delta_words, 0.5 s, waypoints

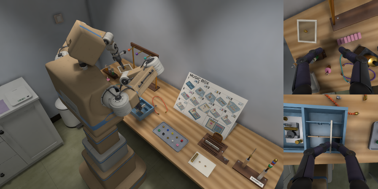R -59 991 908, 21 97 15, 67 -3 -74, 0, tips 0 -8 145, 0 7 146. L -206 917 1340, 22 95 23, 47 10 -88, 44, tips 0 30 146, 0 -30 146. Base. Camera 1069, -3 69 73, 100 4 0

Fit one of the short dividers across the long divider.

R down 8 near 1 tipaway 0 open 1t500517491i500474484 L right 0 tipaway 0 close 1t500500500i500500500 B500500500
